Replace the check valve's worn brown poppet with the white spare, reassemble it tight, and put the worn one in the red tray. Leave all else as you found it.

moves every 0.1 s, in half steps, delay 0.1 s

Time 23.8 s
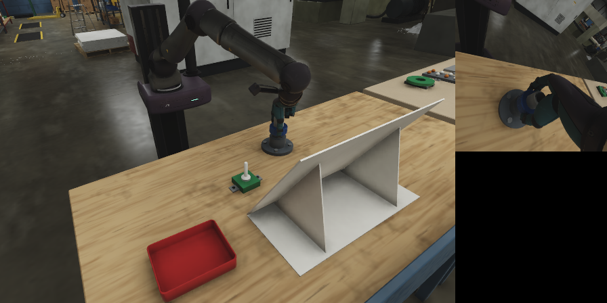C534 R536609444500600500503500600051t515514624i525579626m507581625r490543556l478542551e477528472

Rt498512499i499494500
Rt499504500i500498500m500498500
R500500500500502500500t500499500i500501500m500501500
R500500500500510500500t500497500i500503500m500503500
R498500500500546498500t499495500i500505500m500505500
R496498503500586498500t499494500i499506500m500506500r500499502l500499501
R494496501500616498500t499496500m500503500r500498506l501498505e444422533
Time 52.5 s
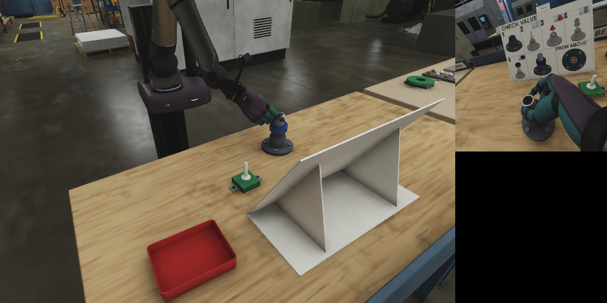C534 R535599443575562523529500404016t515526624i515568625m506545563r490543555l478542551e451497495

R496484501
R496472501
R502454500
R512438496
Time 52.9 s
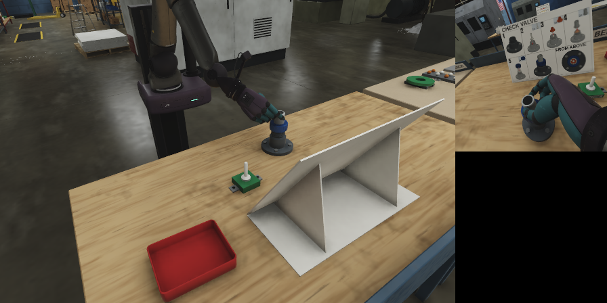C534 R535596443575562523529500404016t515526624i515568625m506545563r490543555l478542551e450496496

R537444488
R570474479
R599506470
R614524466
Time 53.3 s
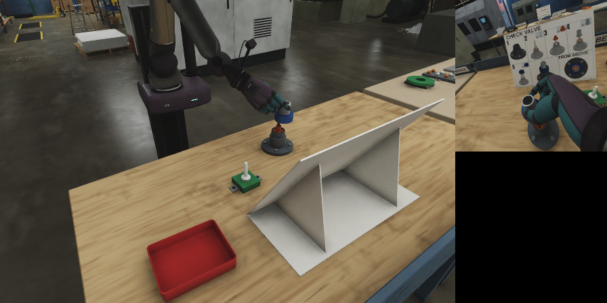C534 R540588441575562523529499404016t515526624i515568625m506545563r490543555l478542551e448495498

R618528463
R620528465500500498500
R618530465
R618534463
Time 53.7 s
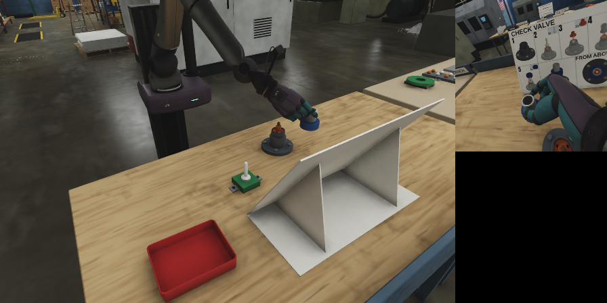C534 R561593435575562523530500405016t515526624i516568625m506545563r490543555l478542551e461503490

R602548468500500500500
R579570475
R550584484t502510498e568570479
R525584492500500498500
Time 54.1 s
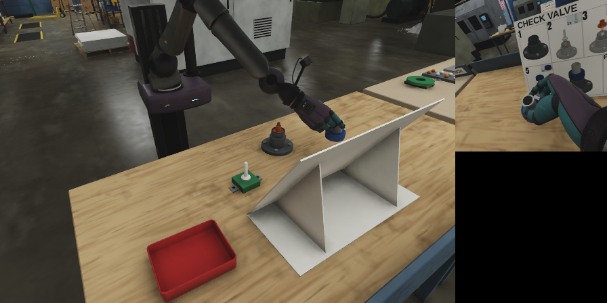C534 R579601430575562524530500405016t515526624i516568625m506545563r490543555l478542551e474515482

R510568496
R500548500
R498534502
R496526501
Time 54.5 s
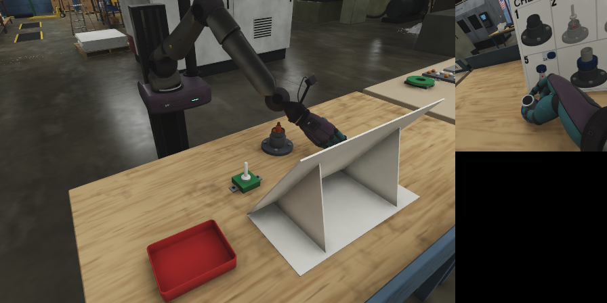C534 R583614429575562524530500405016t515526624i516568625m506545563r490543555l478542551e482524481

R498518500
hold
hold
hold
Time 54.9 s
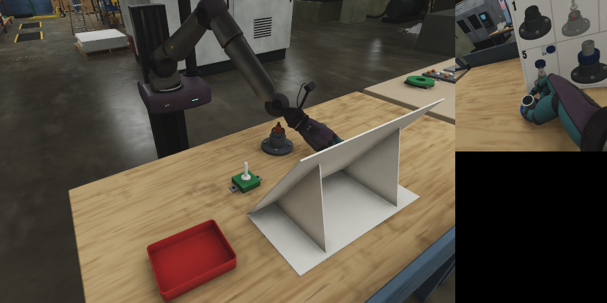C534 R583617428575562524530500405016t516526624i516568625m506545563r490543555l478542551e484526481

Rt501507498i501493498
Rt500502500i500498500
Rt500499500i500501500
Rt500497500i500503500
Rt500496500i500504500
hold
Rm500499503r500499502l500499501
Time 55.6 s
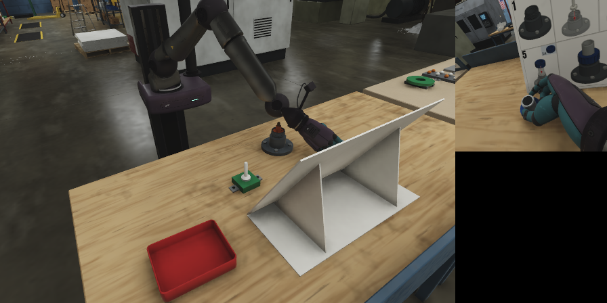C534 R583618428575562524530500405022t515522624i515572625m506545563r490543555l478542551e484526481

Rt500498500m500499506r500498506l501497503
R494496501t500496500i500504500r500499504l501498505
R484478499t500496500m500500506r500497504
R469456497m500500505r500499505l500500502
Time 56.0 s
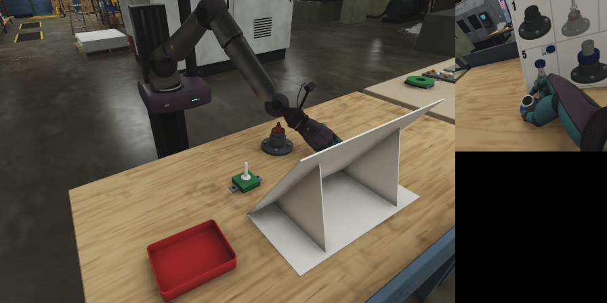C534 R582617428575562524530500405026t515519624i515575625m506544568r490542560l479539554e484526481

R445430501m500499505r500499505l500500503
R425416510l500500503
R404414519500500498500r500500502e412418520
R391420527l500500502
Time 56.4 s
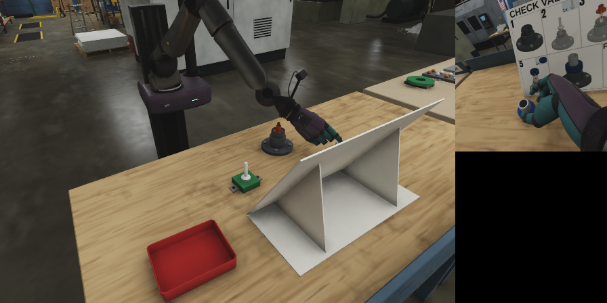C534 R573606429575562523530500405028t515517624i515577625m506543574r490540565l478539558e477518482

R377442532502500498500
R370462535t500505500i500495500
R364490536502500498500
R364510536i500495500
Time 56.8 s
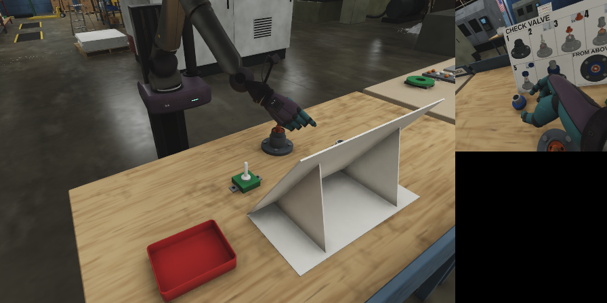C534 R553597434576561523529500404025t515519624i515574625m506543574r490540566l478539559e462504488

R372526534502500498500t499500500i500499500
R385534530t500504499i500495499m500500499r500500499l501500499
R409534525502500498500t500502500i500498500m500500501r500501500l501500500
R434528517t500503500i500496500m500501500
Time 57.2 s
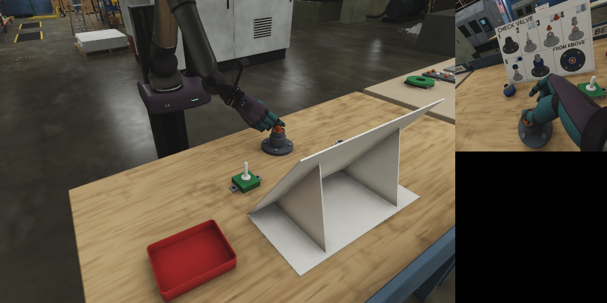C534 R532601439577560523529500404019t515523624i515570625m507543573r490540566l479539559e454499492

R461516510t500500501i500501500m500500501r500500501
Rt500503500i500496500r500499500
Rt500499500i500501500
hold
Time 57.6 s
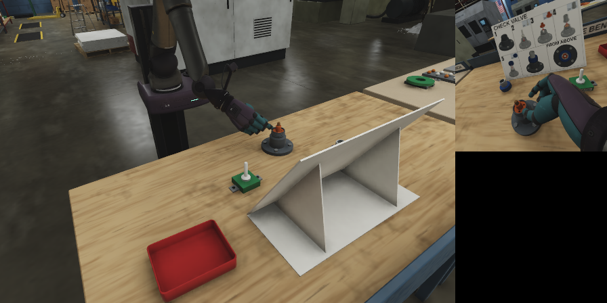C534 R526604441577559523529500404016t515525624i516568625m507543574r490540566l479539559e452499491

Rt500499500
hold
R505504503r500501500
R519512507
R532518511
R536518512e524514486
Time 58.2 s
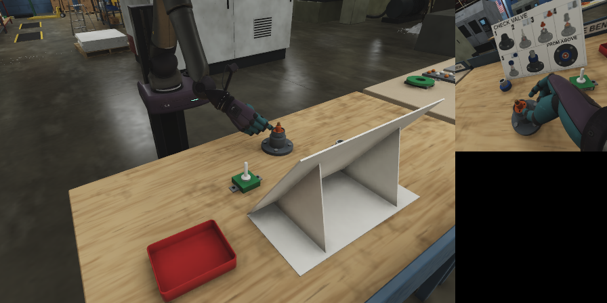C534 R527605441577559524529500404018t515524624i516569625m507543574r490540566l479539559e453500490

R532516513t500502500i500498500
R528510512t500507499i500494499m500500498r500500498l500500499
R522506509t500502500i500499500m500501500r499500500l500499500
Rt500506499i500495499m500500499r500500499l500500499
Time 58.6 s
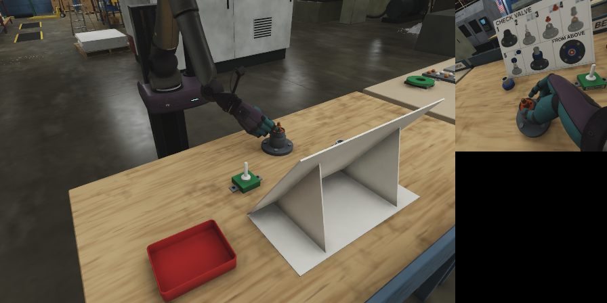C534 R533608443577559524529500404014t515526624i516568625m507543574r490540566l479539559e457502489

Rt500500501i500499500m500500501r500500501l500500501
Rt500504499i500495499m500500499r500500499l500500499
Rt500503501i500498501m500500501r500500501l500500501
hold
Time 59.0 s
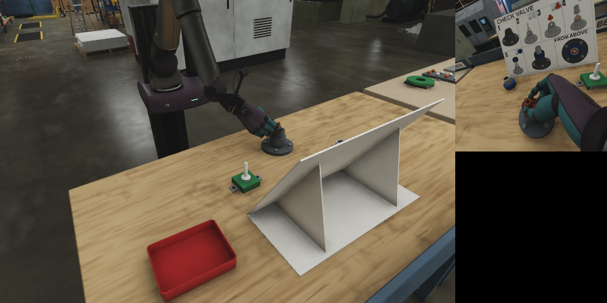C534 R535608443577559524529500404009t515529624i516564625m507543574r490540565l479539559e458503489

Rt500500501i500498501
Rt500498500i500495500
Ri500494500
Ri501494500
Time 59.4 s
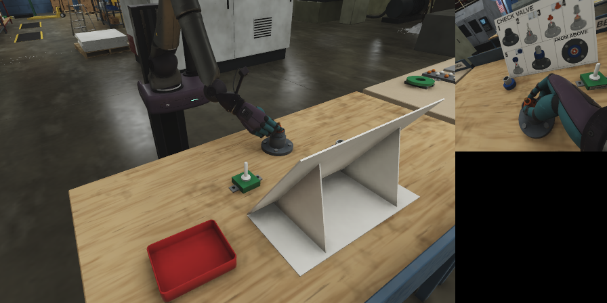C534 R535608443577559524529500404007t515531625i516561626m507543574r490540566l479539560e458502489

Rt500505499i500497499
R498500502t500510498i501494497m500500498r500500498l500500498
Rt501514497i502490496m500500497r500500497l501500497
Ri502489496m500500497
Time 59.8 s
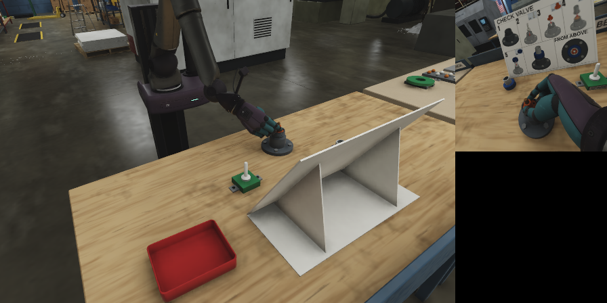C534 R535608443577559523529500404006t515530625i516559626m507543574r490540566l479539559e458503489

Ri502488496m500500497r500500497l501501497
Rm500500497r500500497
Rm500500497l500500498
Rm500500497r500500497l500500498
hold
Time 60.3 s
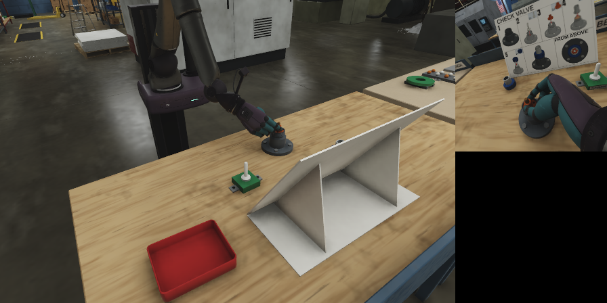C534 R535608443577559524529500404004t515532625i516559625m507544569r490540561l479540555e459503489

Rt501512496m500500497r500501497l500501498
R498496500
R498484500i501489496m500500497l500501498
R498470500r499501498
R496448501
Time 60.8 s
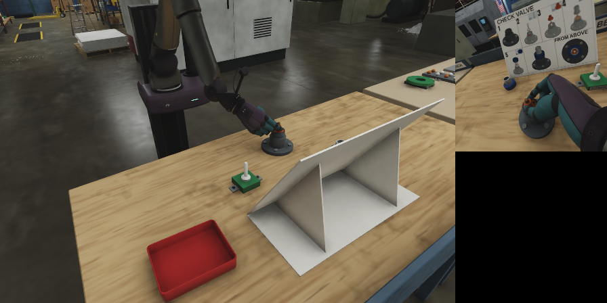C534 R535607443577559524529500404004t515532624i516559625m507544565r490541558l479541552e458502489

R499434496m500501498l500501499
R518432473500498500500
R540444445r500502499
R562468415500496500500
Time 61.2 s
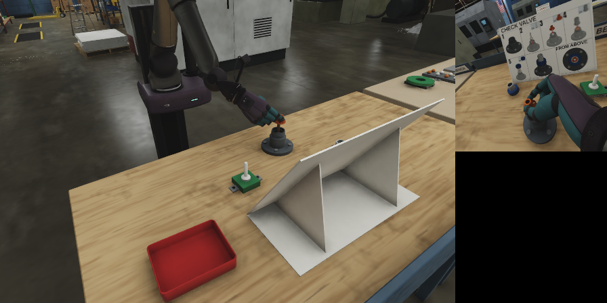C534 R537597441577559524530500405005t515532624i516559625m507545563r490542556l478542551e453498494

R571494400500496498500
R568534402500496498500
R558568418e547578412
R541600441498498500500
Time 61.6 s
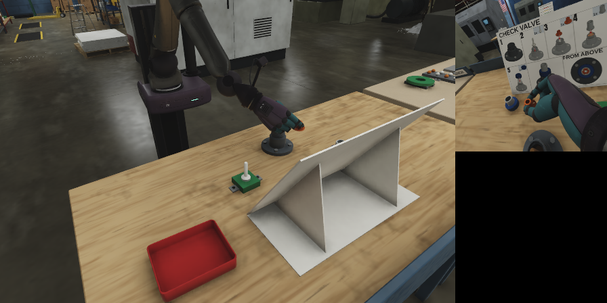C534 R548598425576559526532500405005t515532624i516559625m507545563r490543556l478542551e456504484

R526612461
R513608480
R505592491
R500566498
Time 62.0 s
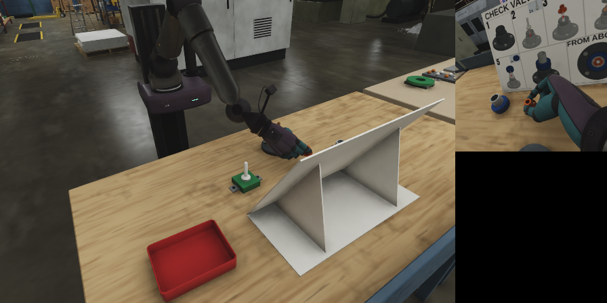C534 R553616418576559526533500406005t515532624i516559625m507545563r490543556l478542551e465518472

R498544500
hold
hold
hold
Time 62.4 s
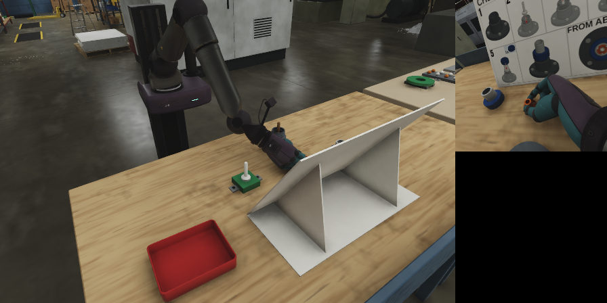C534 R554623418576559526533500406005t515532624i516559625m507545563r490543556l478542551e469524469

hold
Rt501506499i501495499
Rt500501500i500499500
Rt500498500i500502500
Rt500496500i499504500
Rt500494499i499507499m500500502r500499502l500499501
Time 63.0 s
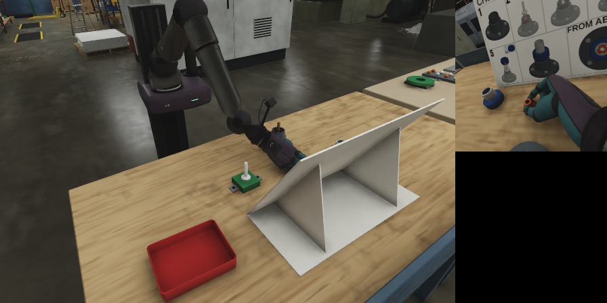C534 R554623418576559526533500405007t515531625i516560626m507545563r490543556l478542551e469524469

Rt500496500m500497504r500496504l501497503
Rt500498500m499499507r500499505l500499504
Ri500501500m499500504r500499503l500499503
R492490499t500498500i500503500m500500503r500500506l500501504
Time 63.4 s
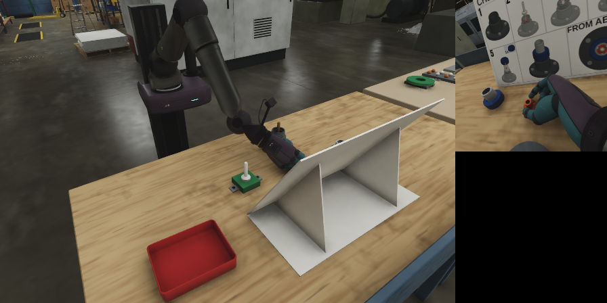C534 R554623418576559526533500405014t515526624i515567625m507543567r490540559l478540554e469524469

R483472497m500501504l501499504
R472446500t500503500i500498500m500500506r500500505l501499504
R463422512t501509499i501493499m500501503r500500501l501499501
R451418534502500498500t500503500i500496500m500500503r500500501l500500501
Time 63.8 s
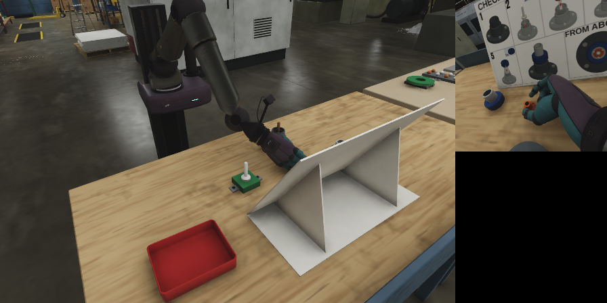C534 R552620418576559526533499405016t514525624i515569625m506543572r490540565l479539558e467521470

R436434559502502498500t500503500m500500501
R423452577t500505499i500496499m500500499r500500498l500500499
R417464588500504498500t500501500i500499500m500501500r500499500l501500500
R421470587t500497501i500501501m500500501r500500501
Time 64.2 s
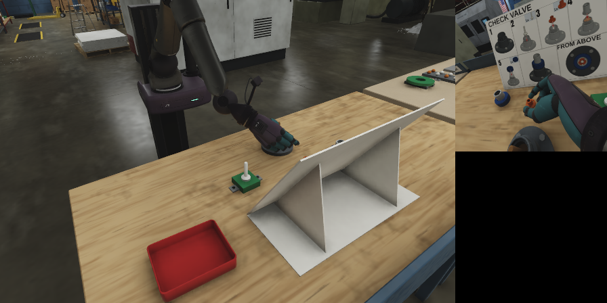C534 R542608426577559525532500405008t515531624i515565625m506543574r490540566l478539559e459509479

R430478584502504498500t500495501l500500501
R456490568l500500501
R491504546
R518512525t500504499i500496499
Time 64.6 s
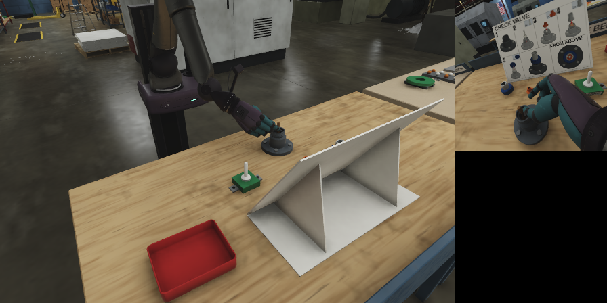C534 R530604440578558524529500404011t515529625i515566626m507543574r490540566l479539559e454501489

R528514514t501509498i501492498m500500498r500500498l500500499e517510491
R524510508t500503499i500497499m500501500r500500499l501500500
R511504506t500505499i500496499m500500498r500500498l500500499
Rt500507498i501493498m500500497r500500497l501500497
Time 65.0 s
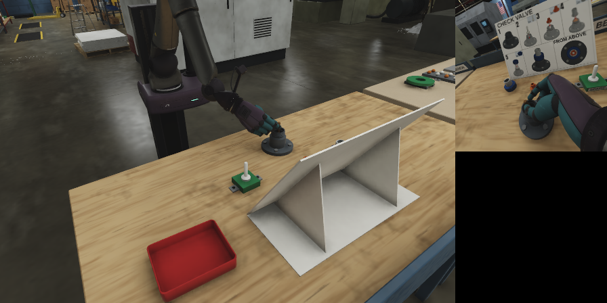C534 R534606443578557524529500404003t516534623i516560624m507543573r490540565l479539559e456502488

Ri501492498
Rt500495501i499504501m500500502r500500502l500500501
Rt500499501i500502501m500500503r500500502
Rt500504499i500497499m499500500r500501500l500501500
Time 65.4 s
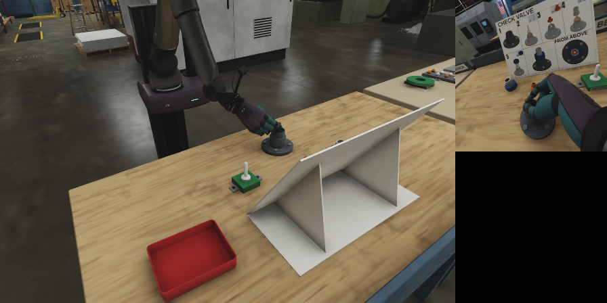C534 R535606443578558524529500404000t515536623i516558624m507543571r490540563l479539557e457502488

Rt501509498i501491498m500500497r500500497l501500497
Rt501508498r500500497l501500497
Rt501504499i501496499m500500497r500500497l501500498
Rt501505499i501496499m500500497r500500497l500500498
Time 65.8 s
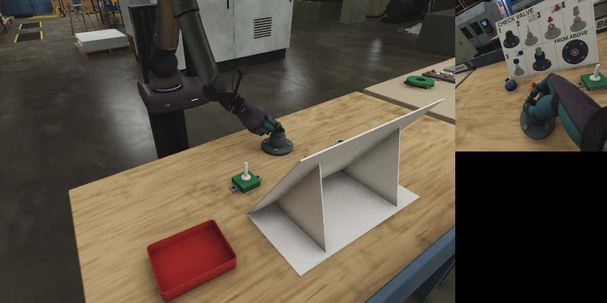C534 R535606443578558524529500404000t515537623i516557624m507543571r490540562l479539556e457502488

Ri501495499m500500497l500500498
Rt500505499m500500497r500500497l500500498
hold
Rt500506498i500494498m500500497l500501498
Rr499501499
R498496500
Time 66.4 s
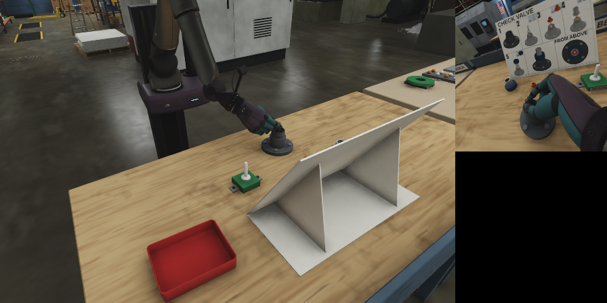C534 R535606443578558524529500404000t515537624i516557625m507544566r491540558l479540553e457502488

R498486500i501494498m500501499r500501499l500501499
R498474500
R498458500
R496442501r499502499
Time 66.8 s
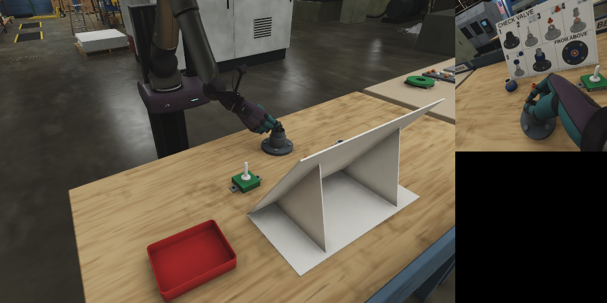C534 R535605443578558524529500404000t515537623i516557625m507544564r490541557l478541551e456501489

R491422493500502500500
R483408480500506502500
R467416455501512504500
R453438431501520504500
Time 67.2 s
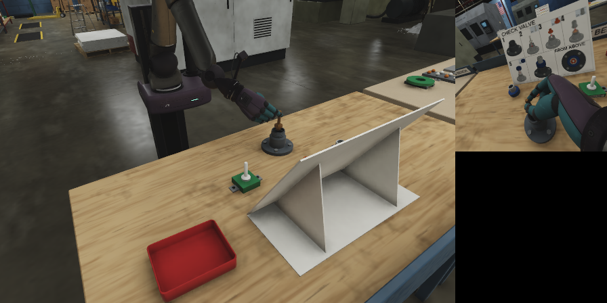C534 R534593442578558523528500404000t515537623i516557625m507545564r490543556l478541551e449496496

R439464408501526506500
R431484399501530506500
R427492394501530508500
R426496392501532508500
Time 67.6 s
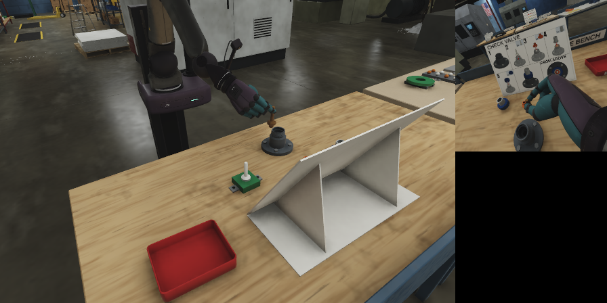C534 R525586428579560513515502401000t515537623i516557625m507545564r489543556l478541551e444494499

R426496392501532508500e490508473
R426496392501532508500e491512469
R426498392501532506500t502506498e490514465
R428496392501532506500
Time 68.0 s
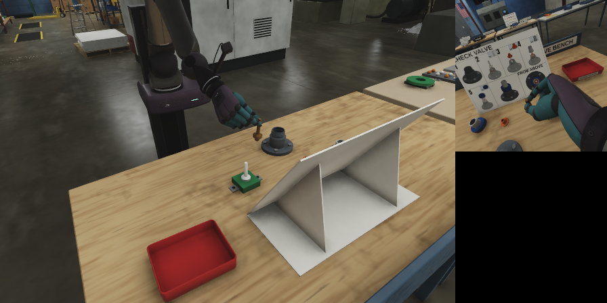C534 R513585409577564499497503400000t515537623i516557625m507545564r489543556l478541551e442495495

R428498392501532508500
R428496392501532508500
R428498392501532508500
R428500392501534508500
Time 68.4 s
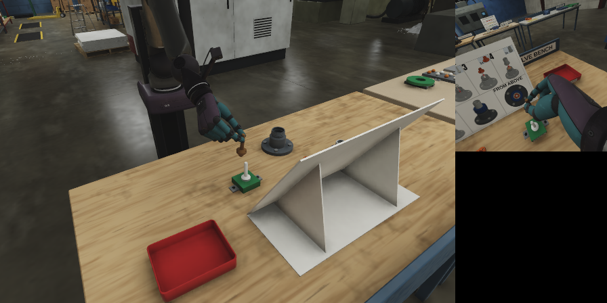C534 R501586390573567486478504402000t516537623i516557625m507545564r489543556l478541551e440498488

R428506392501534508500
R431514394501532508500e488538439
R431524394499530508500e498544438
R433532397499528506500t501508498i501492497m500501499e506550436
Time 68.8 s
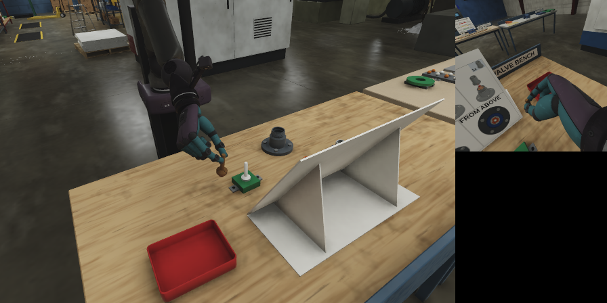C534 R489587370566571474460503408000t516537623i516557625m507545564r489543556l478541551e435503478

R433538397501528506500t501509498i501491497e508556434
R435542399501528506500t501510497e510562434
R441542406501528506500
R446538415501526506500
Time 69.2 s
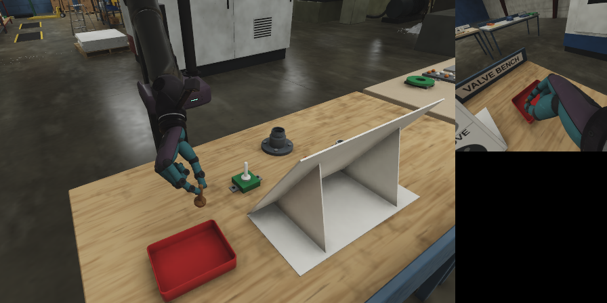C534 R478593352558573464445502416000t516537624i516557625m507546563r489543556l478541551e435512467

R457530434499520506500i502490496
R468520452499514504500
R482512475
R490504489500504500500
